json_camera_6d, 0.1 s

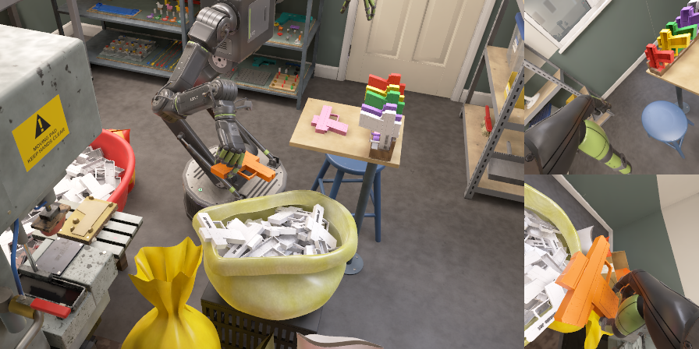R -109 -17 1342, -39 85 36, 64 53 -56, 28, tips 15 17 124, 15 76 125, 6 44 63, -10 43 56, -22 41 51. L 383 -654 1890, -4 76 65, -88 -34 34, 96, tips 15 12 123, 21 -106 124, 4 -106 125, -13 -107 122, -28 -104 102. Base. Camera 975, 4 -76 -65
{"right": {"position": [-0.109, -0.017, 1.342], "rotation": [0.665, -0.016, 0.747, 0.638, 0.532, -0.556], "gripper": 0.028, "thumb": [0.015, 0.017, 0.124], "index": [0.015, 0.076, 0.125], "middle": [0.006, 0.044, 0.063], "ring": [-0.010, 0.043, 0.056], "little": [-0.022, 0.041, 0.051]}, "left": {"position": [0.383, -0.654, 1.890], "rotation": [-0.481, 0.553, -0.680, -0.876, -0.342, 0.341], "gripper": 0.096, "thumb": [0.015, 0.012, 0.123], "index": [0.021, -0.106, 0.124], "middle": [0.004, -0.106, 0.125], "ring": [-0.013, -0.107, 0.122], "little": [-0.028, -0.104, 0.102]}, "base": [0.000, 0.000, 0.000]}

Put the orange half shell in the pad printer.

{"right": {"position": [-0.170, -0.009, 1.330], "rotation": [0.762, 0.089, 0.641, 0.472, 0.602, -0.644], "gripper": 0.013, "thumb": [0.017, 0.039, 0.120], "index": [0.017, 0.054, 0.120], "middle": [0.006, 0.044, 0.063], "ring": [-0.010, 0.043, 0.056], "little": [-0.021, 0.041, 0.051]}, "left": {"position": [0.383, -0.654, 1.890], "rotation": [-0.481, 0.554, -0.680, -0.876, -0.343, 0.340], "gripper": 0.096, "thumb": [0.015, 0.012, 0.123], "index": [0.021, -0.106, 0.124], "middle": [0.004, -0.106, 0.125], "ring": [-0.013, -0.107, 0.122], "little": [-0.028, -0.104, 0.102]}, "base": [0.000, 0.000, 0.000]}
